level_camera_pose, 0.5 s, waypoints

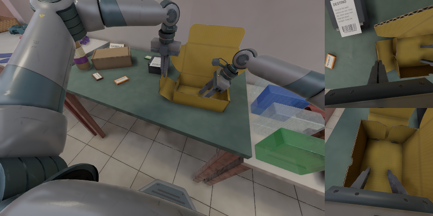R 218 446 470, -41 90 12, 29 0 96, 64. L 8 350 545, -5 100 1, 96 5 -28, 2. Base. Head 17 49. Camera 464, 0 76 65, 100 0 0
R555612368459590512529500596064 L502587386495600501596505472002 B500500500 E500500

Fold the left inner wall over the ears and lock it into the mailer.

R554616367460591512528500596064 L517578382484599505595517472030
